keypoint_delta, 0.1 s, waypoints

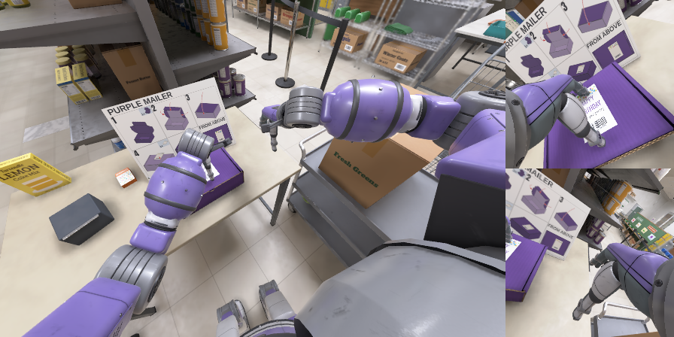R 52 387 423, -4 99 13, -31 -14 94, 96, tips 15 -10 124, 21 100 126, 4 104 126, -12 105 121. L -176 506 369, 6 100 -8, 59 -9 -80, 96, tips 15 5 124, 21 -104 124, 4 -113 122, -13 -99 122. Base. Camera 1409, 0 81 59, 100 0 0

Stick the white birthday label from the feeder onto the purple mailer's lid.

R501500500497499505497500496t500501501i500504499m500500500r500500500 L503505494499499501503500493t500501500i500505501m500499500r500500500 B500499500
